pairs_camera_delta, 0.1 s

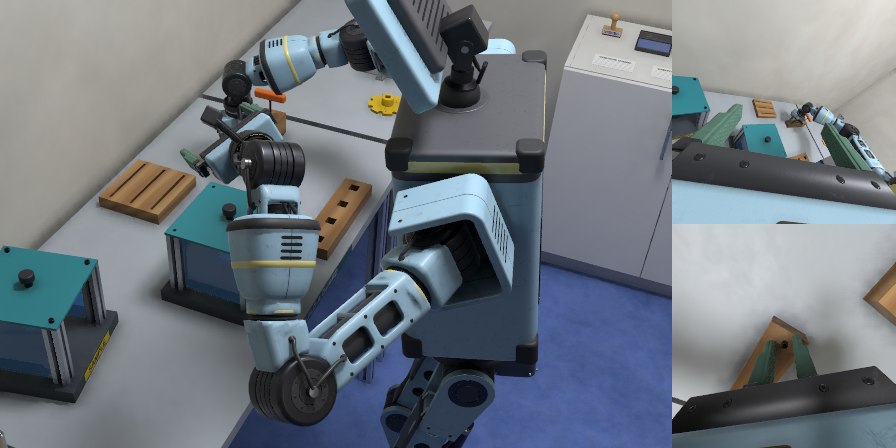R -234 -171 2267, -3 78 62, -92 22 -32, 24. L -185 -143 1454, -47 -30 83, 75 -63 20, 110. Base. Camera 1325, 3 -78 -62

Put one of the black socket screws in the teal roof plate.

R: position x=+0 y=+0 z=+0 grip=-24 | L: position x=+0 y=+0 z=+0 | base forward=+0 left=+0 turn_left=+0.0
